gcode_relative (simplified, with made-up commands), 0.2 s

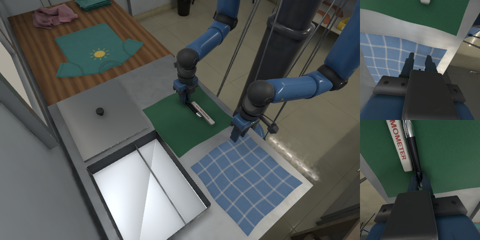R 309 -173 17, 0 0 -100, 98 -17 0, 15. L 326 115 58, 7 -1 -100, -98 18 -7, 32. Base. Camera 787 235 729, -43 -39 -81, -69 72 2

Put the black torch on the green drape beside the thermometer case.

T1 G91 G1 X0.1 Y0.1 Z0.6 A0.0 B0.0 C0.0 S31.6
